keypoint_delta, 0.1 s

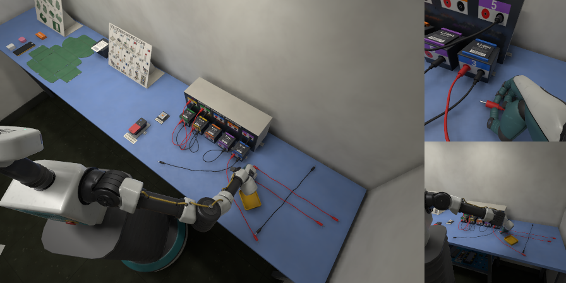R 137 1209 469, -32 92 25, 64 1 77, 0, tips 18 35 105, 19 56 107, 6 44 70, -10 40 62, -21 39 56. Base. Camera 1207, -2 87 49, 100 3 0

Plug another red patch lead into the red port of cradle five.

R507488510489499487485502479t501516492i502485491m500500497r500500497l501499499 B500500500
